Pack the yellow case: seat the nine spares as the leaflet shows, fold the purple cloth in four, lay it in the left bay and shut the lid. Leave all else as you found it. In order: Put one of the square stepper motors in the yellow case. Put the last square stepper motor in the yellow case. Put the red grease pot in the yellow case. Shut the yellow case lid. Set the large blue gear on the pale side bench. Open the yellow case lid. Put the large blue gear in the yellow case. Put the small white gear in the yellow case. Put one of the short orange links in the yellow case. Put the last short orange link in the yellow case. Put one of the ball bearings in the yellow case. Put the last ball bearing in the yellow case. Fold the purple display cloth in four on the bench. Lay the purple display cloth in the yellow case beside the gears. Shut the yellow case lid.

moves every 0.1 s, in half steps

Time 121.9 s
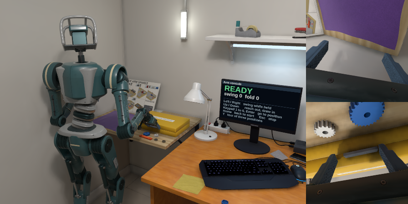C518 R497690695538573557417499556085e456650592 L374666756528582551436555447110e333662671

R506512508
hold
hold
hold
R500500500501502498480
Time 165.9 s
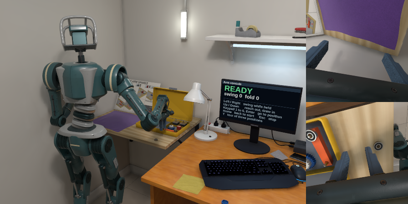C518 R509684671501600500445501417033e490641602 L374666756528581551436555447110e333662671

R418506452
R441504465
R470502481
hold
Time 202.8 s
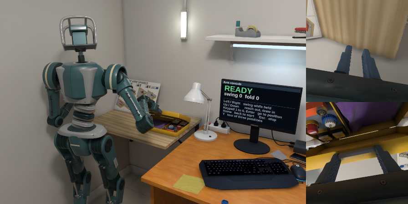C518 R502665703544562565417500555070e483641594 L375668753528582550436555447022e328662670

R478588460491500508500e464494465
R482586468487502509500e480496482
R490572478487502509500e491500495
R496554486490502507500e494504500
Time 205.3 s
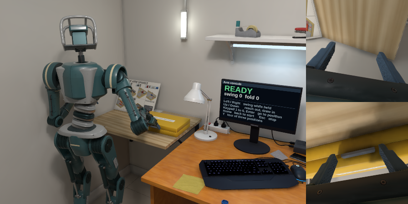C518 R497688694538573557417500556085e476641589 L376668753528582550436555447085e328662670

R484436498493500504500
R489418518487500509500
R492412529483500510500
R493414531483500510500
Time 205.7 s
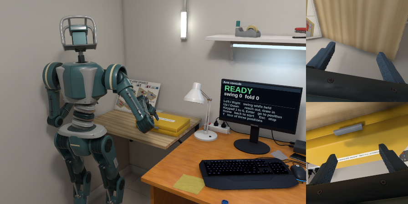C518 R494670698533581549417500556085e484641596 L376668753528582550436555447085e328662670

R494428527485500508500
R496446522490500506500
R497470512495500503500
hold
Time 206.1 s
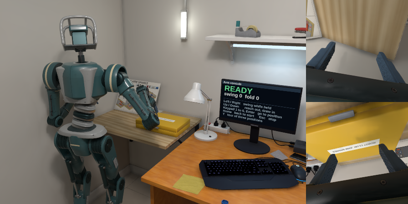C518 R493661702530585544417500556085e492643610 L375668753528582550436555447085e328662670

hold
hold
hold
hold
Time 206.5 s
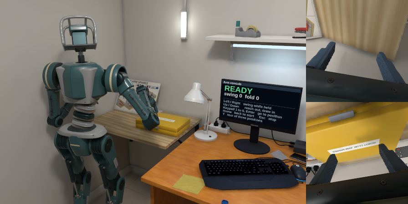C518 R493661702530585544417500556085e492643610 L375668753528582550436555447085e328662670

hold
hold
hold
hold
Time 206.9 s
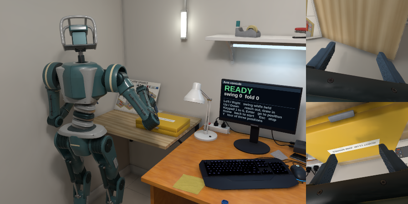C518 R493661702530585544417500556085e492643610 L375668753528582550436555447085e328662670

done
